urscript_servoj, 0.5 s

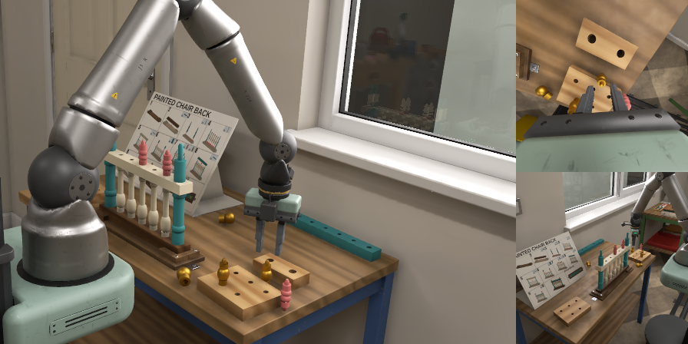R joints -3 30 -21 122 20 32 -63, 450 -107 101, 0 1 -100, 50 -87 -1, 30. Torso joints 491. Base. Camera -441 -921 657, 68 66 -31, 71 -70 7
servoj([-0.0543, 0.5218, -0.3673, 2.1285, 0.3564, 0.5538, -1.1000])
rq_move(185)
set_torso([0.491])
set_base([0.000, 0.000, 0.0000])

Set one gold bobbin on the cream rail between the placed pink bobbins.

servoj([-0.0320, 0.5259, -0.3387, 2.1318, 0.3399, 0.5367, -1.0847])
